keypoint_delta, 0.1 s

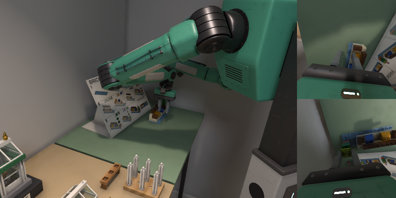R 138 503 1326, 1 100 -1, -37 0 -93, 31. L 121 526 1131, 0 100 1, -91 0 41, 34. Base. Camera 608, 3 38 92, 100 -7 0

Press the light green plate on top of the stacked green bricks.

R500504500497500490505500509 L500500500 B500500500
